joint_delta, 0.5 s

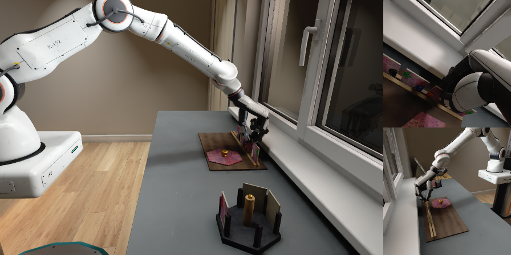R joints -21 51 69 -37 31 35, 824 262 802, 0 0 -100, 100 0 0, 0, tips 21 56 176, 33 76 178, 9 76 178, -14 58 84, -30 58 76. Torso joints 460. Base. Camera 511 -611 1145, 7 94 -32, 100 -7 2

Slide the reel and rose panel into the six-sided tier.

R500488498509514482500t501511496i499495498m500495497r499501496l500501496 B500500500
